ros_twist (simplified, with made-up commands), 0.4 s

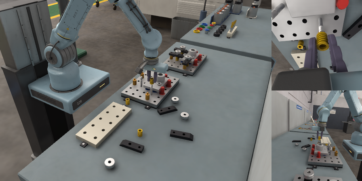R 462 157 115, 1 0 -100, 99 11 1, 18. Base. Camera 871 -672 667, -42 72 -56, 86 51 0

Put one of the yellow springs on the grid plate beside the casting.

twist: {linear: {x: 0.000, y: 0.001, z: -0.013}, angular: {x: 0.02, y: 0.01, z: 0.00}}
gripper: {position: 0.000}
cmd_vel: {linear: {x: 0.000, y: 0.000}, angular: {z: 0.000}}
